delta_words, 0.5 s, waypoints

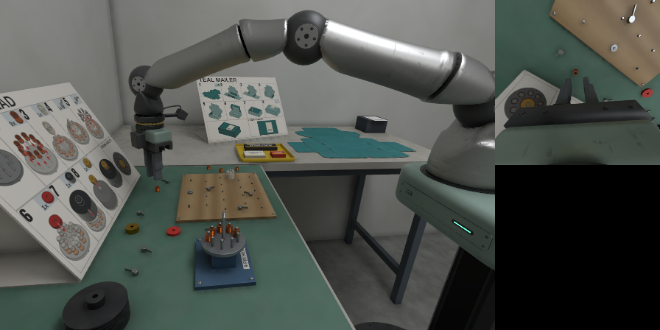R -228 278 654, 0 100 -1, 75 -1 -66, 22. Base. Camera 1133, 1 35 94, 100 -4 0

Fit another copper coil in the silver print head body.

R left 3 down 33 away 2 ccw 1 B500500500
